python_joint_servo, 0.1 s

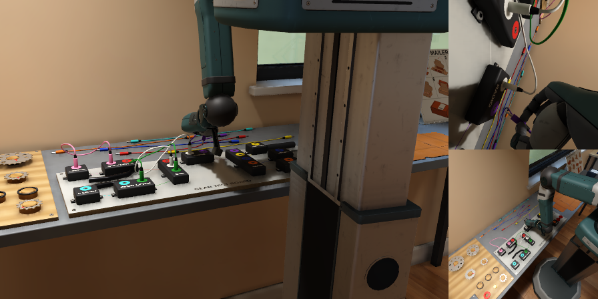R joints 88 89 107 -84 -69, 52 -484 81, -54 -68 -50, 77 -64 3, 0, tips 19 37 106, 19 55 108, 6 45 64. Torso joints 897. Base. Camera 347 693 426, -27 -91 -31, -96 28 2
arm.servo_j([1.533, 1.558, 1.864, -1.458, -1.209])
arm.gripper.move(0.000)
arm.move_thumb(0.019, 0.037, 0.106)
arm.move_index(0.019, 0.055, 0.108)
arm.move_middle(0.006, 0.045, 0.064)
torso.move(0.897)
base.move(0.000, 0.000, 0.000)

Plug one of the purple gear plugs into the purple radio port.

arm.servo_j([1.537, 1.588, 1.832, -1.457, -1.217])
arm.move_thumb(0.019, 0.049, 0.099)
arm.move_index(0.021, 0.042, 0.100)
